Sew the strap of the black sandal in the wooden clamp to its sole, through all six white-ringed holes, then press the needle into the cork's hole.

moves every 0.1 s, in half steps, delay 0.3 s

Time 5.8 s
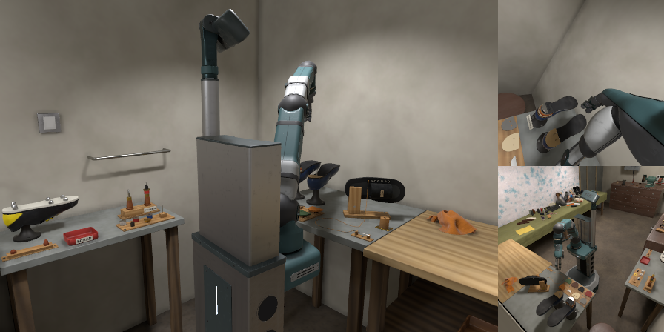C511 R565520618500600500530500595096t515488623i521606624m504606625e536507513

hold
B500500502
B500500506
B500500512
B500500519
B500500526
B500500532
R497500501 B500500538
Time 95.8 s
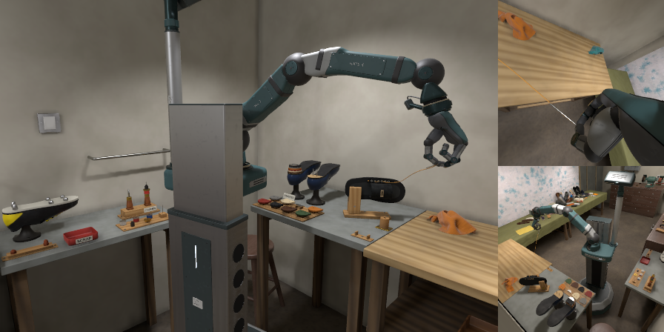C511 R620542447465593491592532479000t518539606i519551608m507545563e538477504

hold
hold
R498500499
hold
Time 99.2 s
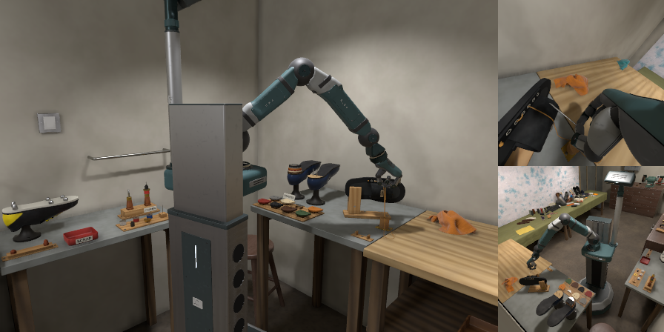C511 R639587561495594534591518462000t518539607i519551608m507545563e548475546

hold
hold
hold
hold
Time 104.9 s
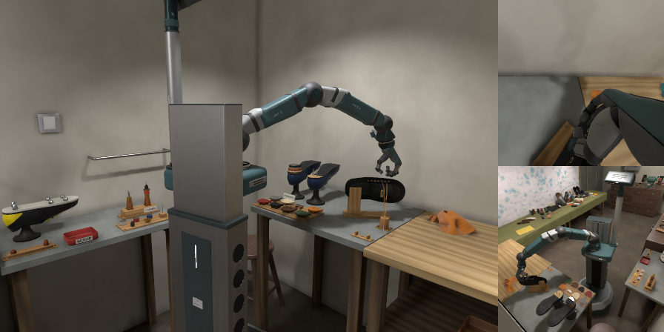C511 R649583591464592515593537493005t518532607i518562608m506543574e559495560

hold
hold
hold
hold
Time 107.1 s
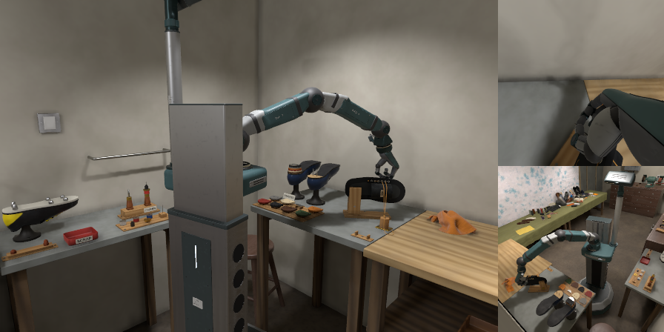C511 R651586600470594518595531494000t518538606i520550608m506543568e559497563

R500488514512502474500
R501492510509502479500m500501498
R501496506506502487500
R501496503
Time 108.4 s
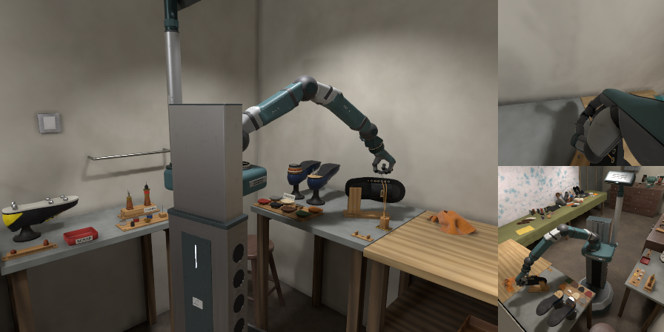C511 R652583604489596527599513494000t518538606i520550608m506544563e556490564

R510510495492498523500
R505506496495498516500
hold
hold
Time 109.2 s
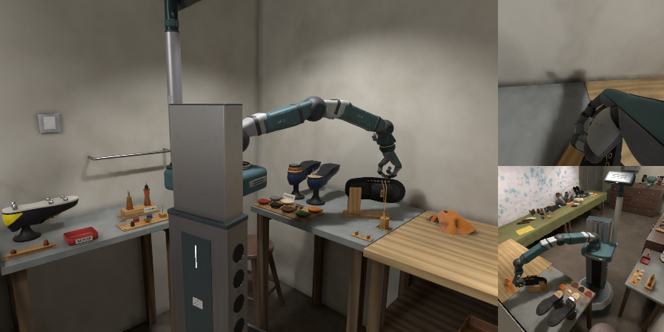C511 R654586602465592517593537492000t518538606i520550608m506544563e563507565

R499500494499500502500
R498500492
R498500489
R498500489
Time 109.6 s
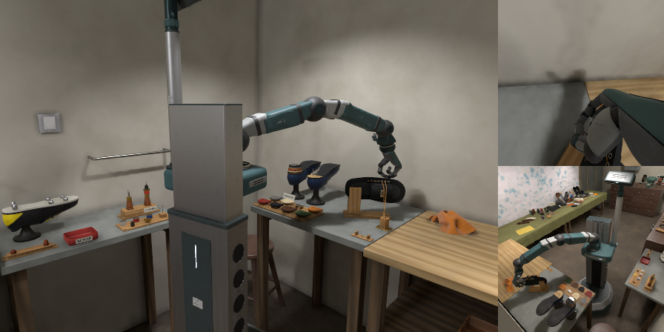C511 R654586602464592517592537492000t518538606i520550608m506544563e563508565

R499500490
R498500492
R499498494
R499498497
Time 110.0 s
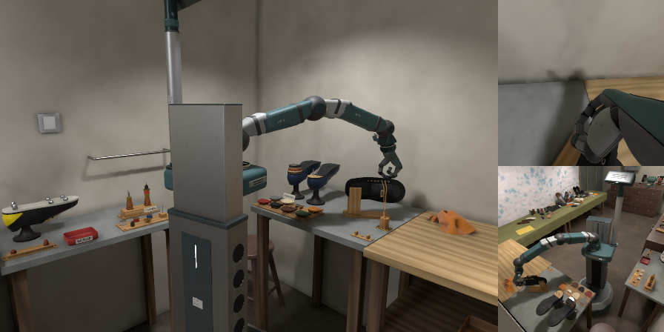C511 R654586600464592517592538491000t518538606i520550608m506544563e563507564

hold
hold
R498500489499498502500
R494502480
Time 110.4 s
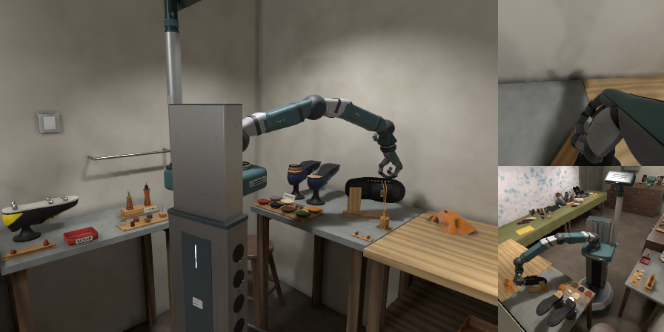C511 R654586599464592517592538491000t518538606i520550608m506544563e563506564

R493502470497498501500
R493502467497498501500
R494500468498498503500
R494500472
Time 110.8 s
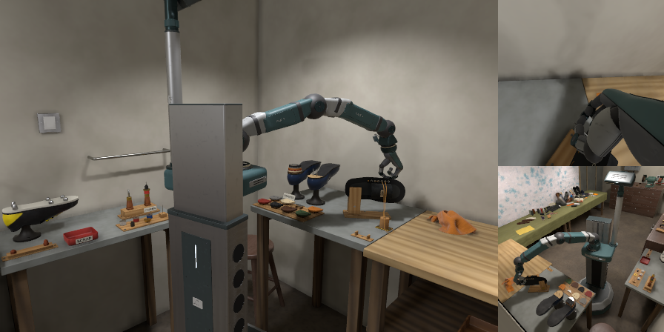C511 R653587595463592515592538492000t518538606i520550608m506544563e563504562

R497500482499500502500
R498500492
hold
R500500500
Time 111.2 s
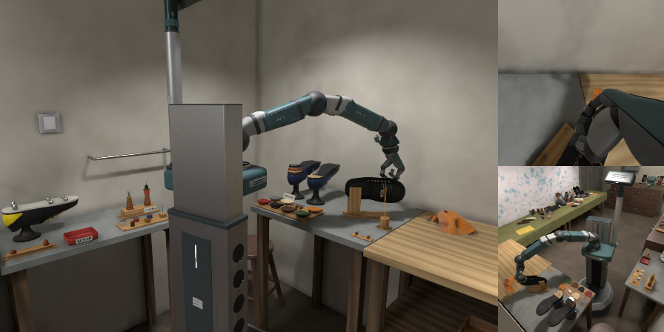C511 R652587590462591514592539492000t518538606i520550608m506544563e563502560

hold
hold
hold
Rt501503499m500501500
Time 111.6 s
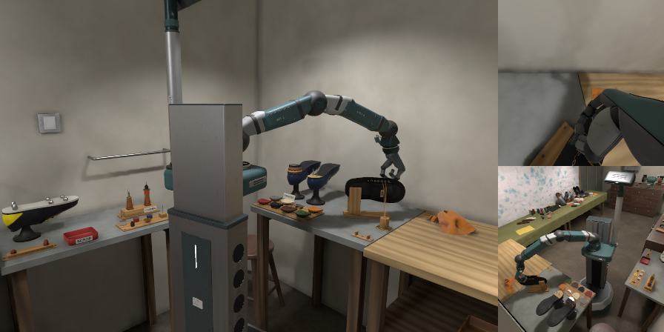C511 R652587590462591514592539492000t518538606i520550608m506544563e563502560

Rt500501499i500499499m500501500
Rt500499500i500501500m500499500
Rt500497500i500503501m500499500
Rt500494501i499505500
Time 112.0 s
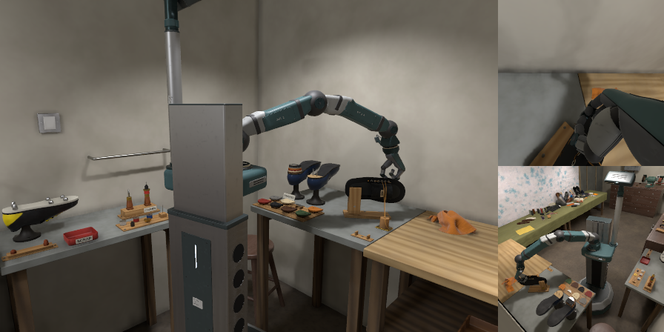C511 R652587590462591514592539492000t518538606i520550608m506545563e563502560

Rt500495500i499510500m500499505
Rt500498500m500500506
Ri499505500m500500506
R500496500m500500506
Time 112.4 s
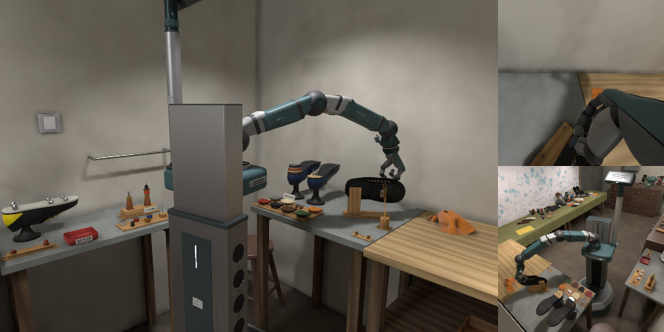C511 R652587590462591514592539492002t518533607i519556608m506544564e563502560

R500482500m500500505
R501466503m500500502
R500460500501500498500m500500502
R497462493502500494500
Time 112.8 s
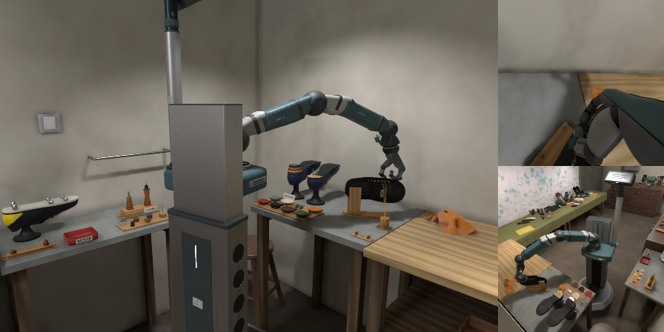C511 R652586590462591514592539492004t518533606i518561608m506543573e563501560

R493474477501502487500
R492486461504502479500
R487494449504502472500
R488498445502502471500
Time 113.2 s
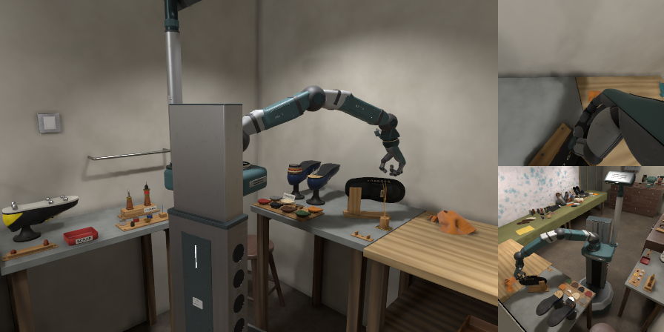C511 R652578588466593515593535492004t518533606i518561608m507543574e560494558

R489506455503502476500
R493516470501502484500
R496530483501502491500
R498540492
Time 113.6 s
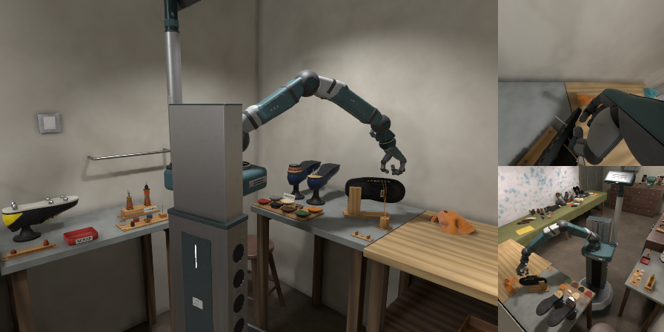C511 R650578578485597518598517491004t518533607i518561608m507543574e553482553

R499540497
R500530500
R502516501
R500506500
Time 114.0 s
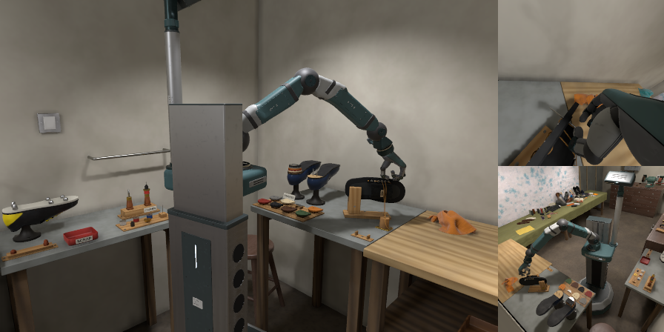C511 R650585576489598519599513490004t518533607i518561608m507543574e554483552

hold
hold
R500500500498498499500t500505500i501495500
R500500500498496499500
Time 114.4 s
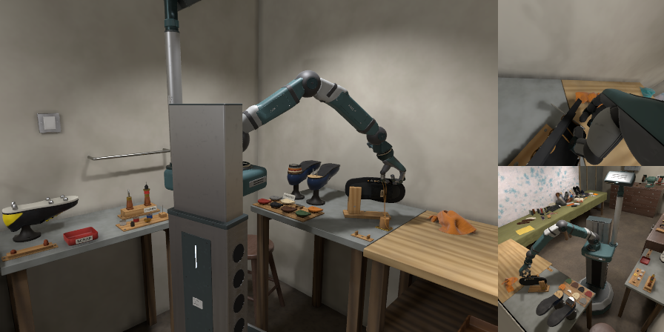C511 R650587576489598519599513490004t518533607i518561608m507543574e554484552

Ri501495500
Ri501495500
Ri501495500
Rt500501500i500496500
Rt500503500i500499500
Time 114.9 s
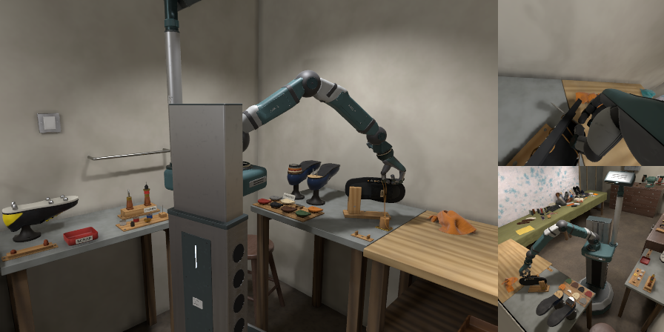C511 R650587576489598518599513492000t518538607i519556608m507543574e554484552

Rt500502499i500497498m500500499
Rt500504498i500495497m500500497
hold
Rt500503498i501496498m500500497
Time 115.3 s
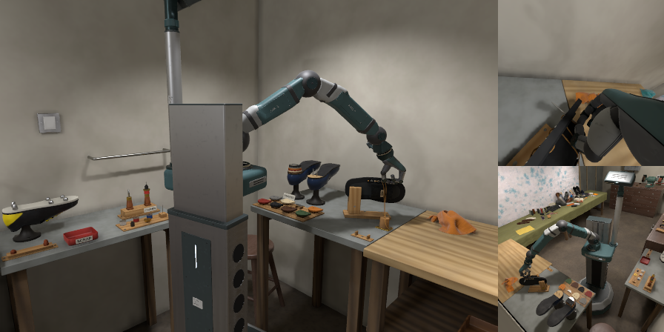C511 R650587576489598518599513492000t518539607i519553609m506543574e554484552

Rm500500497
R499498494m500500497
R499496487499500502500m500500497
R496494473497500501500t500504498i500495497m500500497
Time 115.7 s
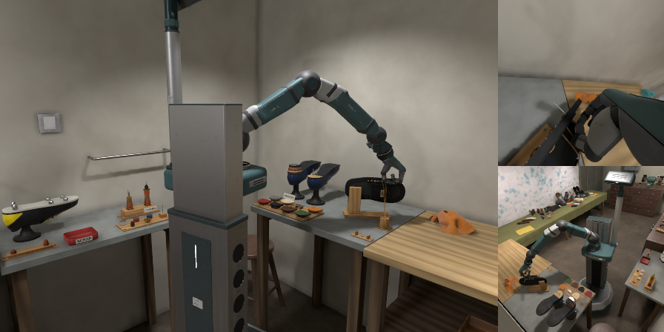C511 R650587576489598518599513492000t518539606i519551608m507543571e554484552

R493494462496500500500m500500497
R491496459i501495497m500500497
R491496459496500500500
R492492457495500504500m500501498
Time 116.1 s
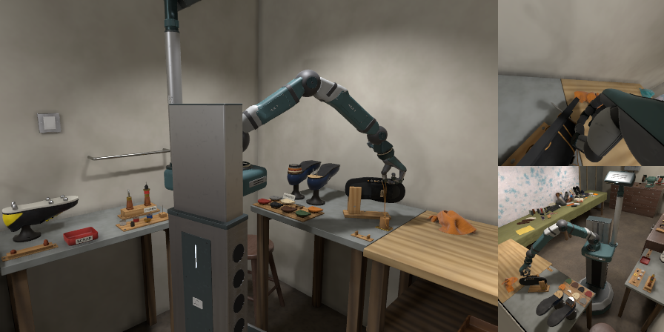C511 R650587572489598516599513492000t518539606i519551608m507543567e554483550

R493490455496500507500
R494490461496500507500
R496492466497500505500
R497494479498500503500
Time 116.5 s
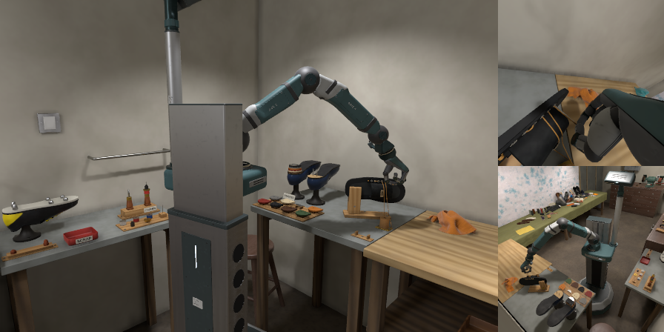C511 R648585564487598513599514491000t518539606i519551608m507544564e553481547

hold
hold
hold
R498500499
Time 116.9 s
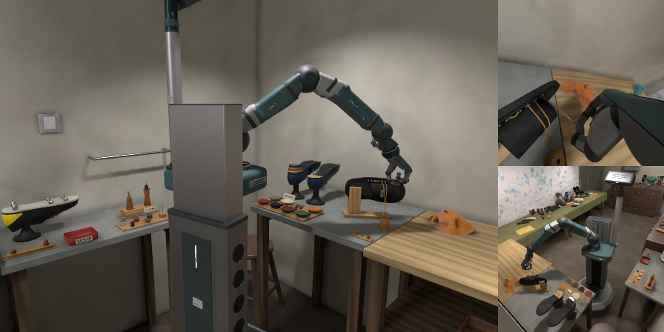C511 R647584558485598511598517491000t518539606i519551608m507544564e552480545

hold
hold
hold
hold
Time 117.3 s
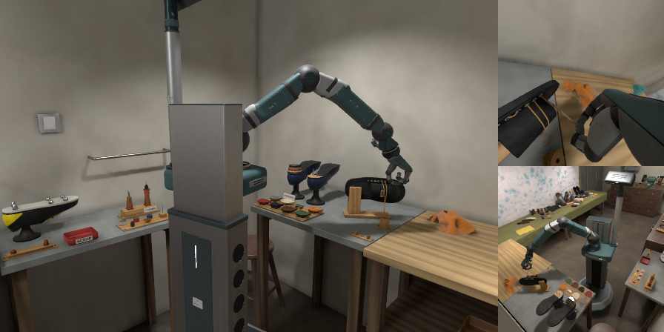C511 R647584558484598511598517491000t518539606i519551608m507544564e552480545

hold
hold
hold
hold
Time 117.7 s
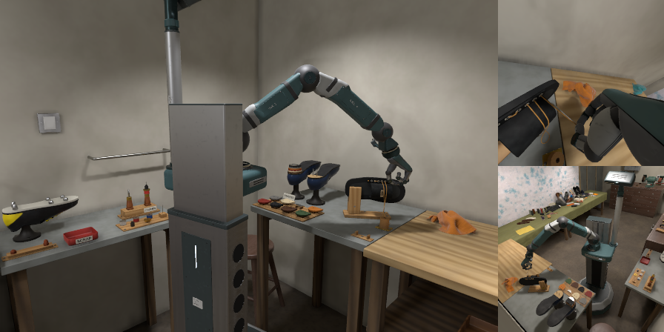C511 R647584558484598511598517491000t518539606i519551608m507544564e552480545

hold
hold
hold
hold
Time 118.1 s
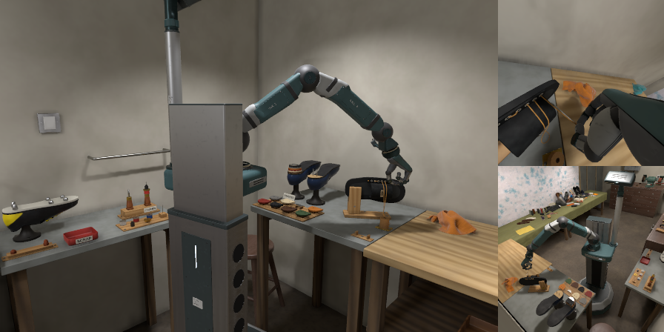C511 R647584558484598511598517491000t518539606i519551608m507544564e552480545

hold
hold
hold
hold
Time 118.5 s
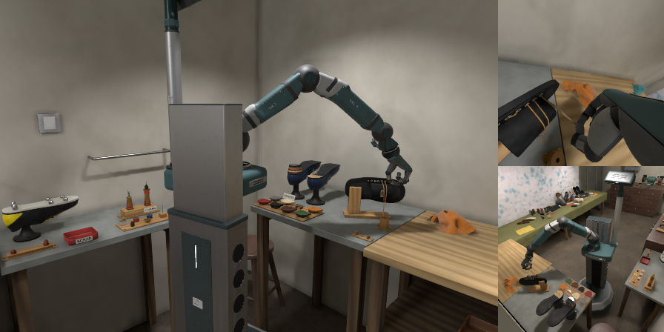C511 R647584558484598511598517491000t518539606i519551608m507544564e552480545

R497494482499500502500m500501499
R493486462496500502500t500505497
R487476435496502502500
R483470415493502503500
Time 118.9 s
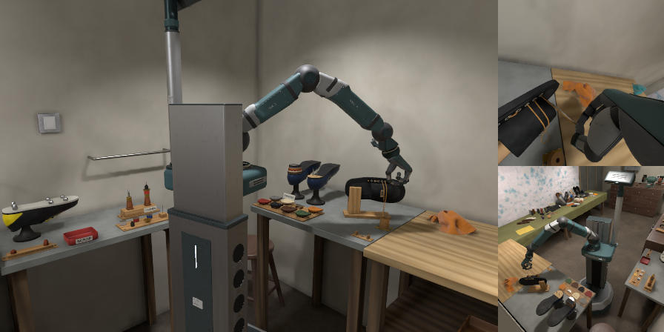C511 R647584558484598511598517491000t518539606i519551608m507544564e552480545

R481466400492502505500
R480464394491502506500
R479464392491502506500
R480464390492502505500
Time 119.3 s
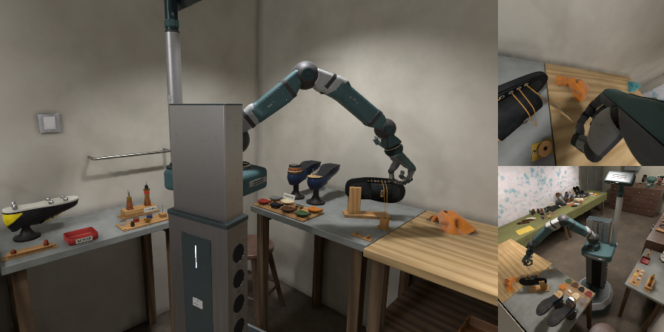C511 R644579544483598508598518489000t518539606i519551608m507545563e549476539

R480464390491502506500
R479462389491502506500
R479462389493502507500
R478464391493502507500
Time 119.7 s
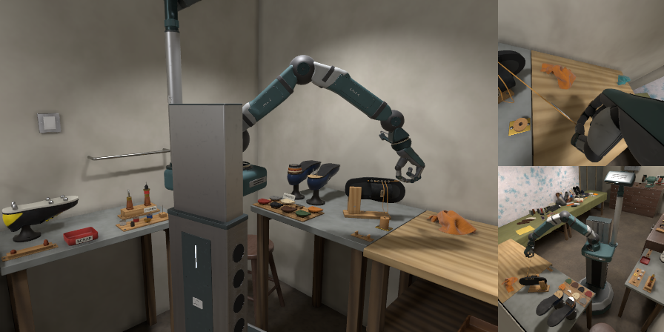C511 R641572522479598503597521487000t518539606i519551608m507545563e545473531

R480464390493502507500
R480464390493500507500
R478464391493500507500
R478464391494502506500
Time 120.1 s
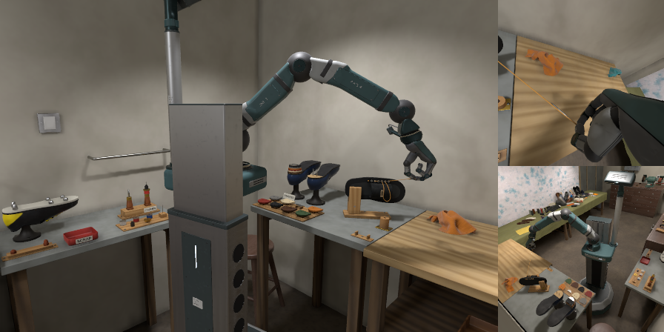C511 R636564499475597498596525484000t518539606i519551608m507545563e543473523

R479464392496502507500
R481466395496502507500
R483470411497500505500
R485476431497500505500
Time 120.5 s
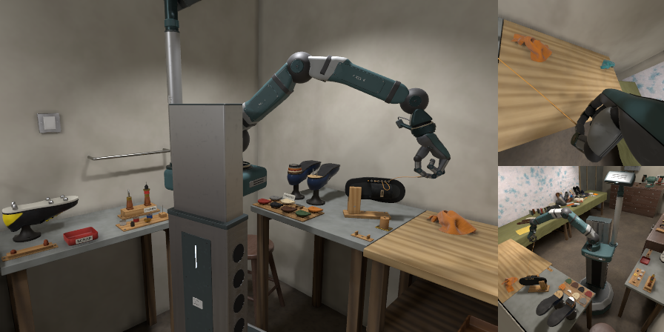C511 R632556477471595495594528483000t518539606i519551608m507545563e542475514

R488478452
R492482464
R495484471497500501500
R495488475
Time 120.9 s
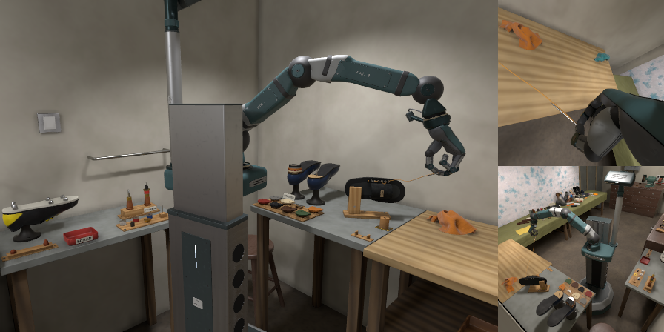C511 R629551460467594493593532482000t518539606i519551608m507545563e543479508

R496492483
hold
R499498497
hold
